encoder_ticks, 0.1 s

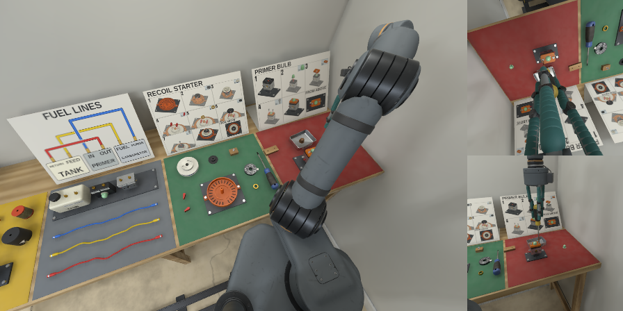R joints -38 53 29 77 -26 89 72, 571 -4 240, -1 0 -100, -92 39 1, 31. Torso joints 832. Camera 6 191 772, 51 18 -84, 33 -94 0
1614,2648,2376,2922,1750,3063,2866,31,832

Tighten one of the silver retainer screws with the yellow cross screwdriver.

1618,2643,2380,2935,1758,3041,2813,15,832
